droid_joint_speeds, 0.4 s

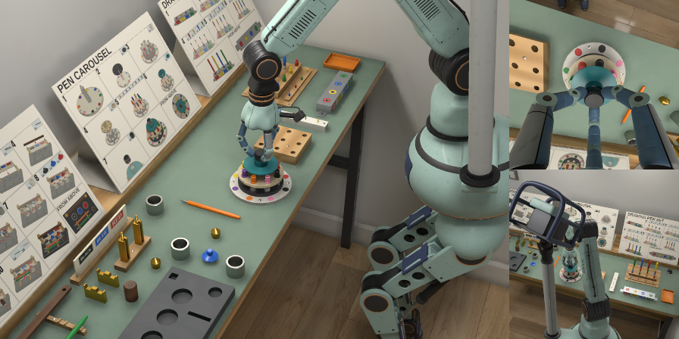R joints -27 23 108 -6 41 -34, 404 213 104, 0 0 -100, 43 90 1, 26, tips 0 -21 146, 18 10 146, -18 11 146. Torso joints 248. Base. Camera 59 1637 1187, 19 -77 -61, -97 -25 0

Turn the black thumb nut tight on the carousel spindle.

[0.01, 0.00, 0.01, 0.02, 0.00, 2.04, 0.92, 0.000, 0.000, 0.000, 0.000, 0.000, 0.000, 0.000, 0.000, 0.000, 0.000, 0.000, 0.000, 0.000]
